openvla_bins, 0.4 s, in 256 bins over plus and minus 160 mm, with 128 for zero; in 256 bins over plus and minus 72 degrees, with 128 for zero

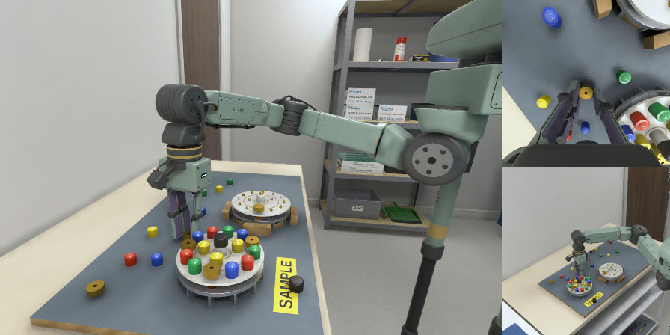R -128 124 536, -3 96 28, 90 15 -41, 22. Base. Camera 315, 2 -96 -28

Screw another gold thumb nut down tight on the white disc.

133 123 133 128 113 124 0 128 128 128
